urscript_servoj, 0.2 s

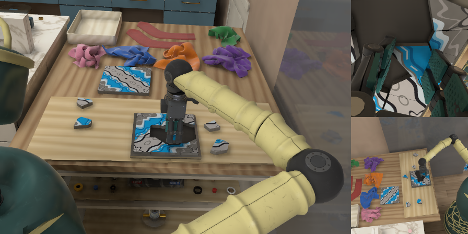R joints 106 28 87 108 106 90 -55, 643 33 880, -1 0 -100, -71 -71 0, 47. Torso joints 421. Base. Camera -63 -492 1615, 64 47 -60, 63 -77 6
servoj([1.8581, 0.4895, 1.5186, 1.8936, 1.8454, 1.5687, -0.9575])
rq_move(147)
set_torso([0.421])
set_base([0.000, 0.000, 0.0000])

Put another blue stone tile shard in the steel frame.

servoj([1.8515, 0.4922, 1.5120, 1.9006, 1.8367, 1.5604, -0.9544])
rq_move(167)
set_base([0.000, 0.000, -0.0004])
